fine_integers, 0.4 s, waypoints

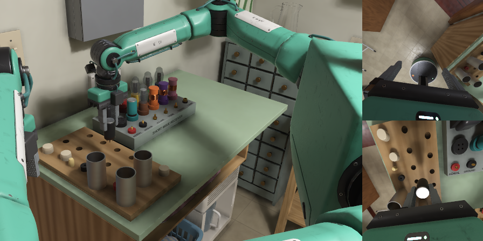R 615 -321 1042, 1 0 -100, -47 -88 -1, 33. L 622 136 1165, 0 0 -100, 0 -100 0, 110. Base. Camera 310 555 1572, 9 -87 -49, -99 -14 6
61458,-32149,104197,-30433,7547,-89,3336,62222,13597,116456,-31412,-7,26,11000,0,0,0

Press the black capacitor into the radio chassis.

62613,-45622,106072,-30449,7555,-69,37,62246,13551,116469,-31410,-6,11,11000,2,-1,0
